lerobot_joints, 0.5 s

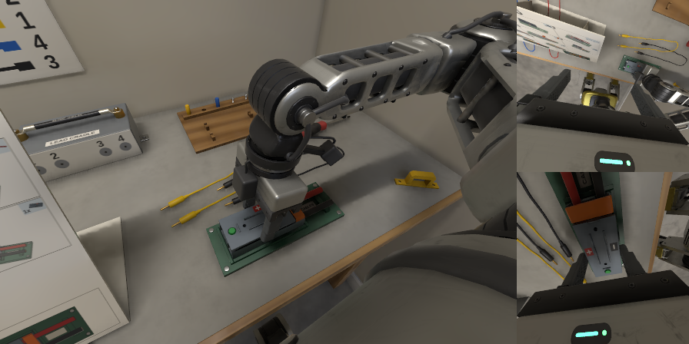R joints 91 55 -90 141 -89 82 0, 277 -138 54, 1 15 -99, -100 6 0, 58. L joints 156 18 -113 80 -30 104 -123, 335 70 394, 0 0 -100, 0 -100 0, 110. Torso joints 341. Base. Head -30 47. Camera 109 -40 374, 59 -34 -73, -50 -86 0
{"right_j1.pos": 91.1, "right_j2.pos": 55.1, "right_j3.pos": -89.7, "right_j4.pos": 141.3, "right_j5.pos": -88.5, "right_j6.pos": 81.6, "right_j7.pos": -0.3, "right_grip.pos": 53, "left_j1.pos": 155.8, "left_j2.pos": 17.6, "left_j3.pos": -112.9, "left_j4.pos": 79.9, "left_j5.pos": -30.0, "left_j6.pos": 104.1, "left_j7.pos": -123.1, "left_grip.pos": 100, "t1.pos": 341.1, "forward.pos": 0.0, "left.pos": 0.0, "turn_left.pos": 0.0, "pan.pos": -30.3, "tilt.pos": 47.1}

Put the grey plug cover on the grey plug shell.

{"right_j1.pos": 89.9, "right_j2.pos": 55.2, "right_j3.pos": -90.6, "right_j4.pos": 141.2, "right_j5.pos": -90.5, "right_j6.pos": 80.9, "right_j7.pos": -0.5, "right_grip.pos": 44, "left_j1.pos": 155.8, "left_j2.pos": 17.5, "left_j3.pos": -112.9, "left_j4.pos": 79.9, "left_j5.pos": -30.0, "left_j6.pos": 104.1, "left_j7.pos": -123.1, "left_grip.pos": 100, "t1.pos": 341.1, "forward.pos": 0.0, "left.pos": 0.0, "turn_left.pos": 0.0, "pan.pos": -30.3, "tilt.pos": 47.0}
